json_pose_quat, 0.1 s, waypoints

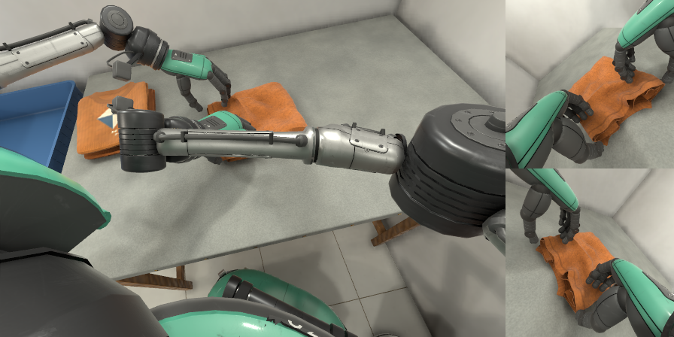R 384 220 837, 13 2 -99, 95 -29 12, 48, tips 15 16 124, 21 78 125, 4 78 125, -13 79 122, -28 81 110. L 486 318 842, 1 -16 -99, -49 86 -14, 48, tips 15 -15 124, 21 -78 125, 4 -78 125, -13 -79 121, -27 -81 109. Base. Head 24 49. Camera 167 32 1217, 43 27 -86, 40 -91 -8
{"right": {"position": [0.384, 0.220, 0.837], "rotation": [0.032, 0.800, 0.596, 0.058], "gripper": 0.048, "thumb": [0.015, 0.016, 0.124], "index": [0.021, 0.078, 0.125], "middle": [0.004, 0.078, 0.125], "ring": [-0.013, 0.079, 0.122], "little": [-0.028, 0.081, 0.110]}, "left": {"position": [0.486, 0.318, 0.842], "rotation": [0.013, 0.252, -0.965, 0.078], "gripper": 0.048, "thumb": [0.015, -0.015, 0.124], "index": [0.021, -0.078, 0.125], "middle": [0.004, -0.078, 0.125], "ring": [-0.013, -0.079, 0.121], "little": [-0.027, -0.081, 0.109]}, "base": [0.000, 0.000, 0.000], "head": [0.422, 0.851]}

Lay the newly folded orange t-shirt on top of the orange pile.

{"right": {"position": [0.385, 0.219, 0.828], "rotation": [0.046, 0.808, 0.585, 0.056], "index": [0.021, 0.078, 0.126]}, "left": {"position": [0.486, 0.317, 0.829], "rotation": [0.018, 0.254, -0.964, 0.073], "thumb": [0.015, -0.016, 0.125], "index": [0.021, -0.079, 0.125], "little": [-0.027, -0.080, 0.109]}, "head": [0.409, 0.851]}
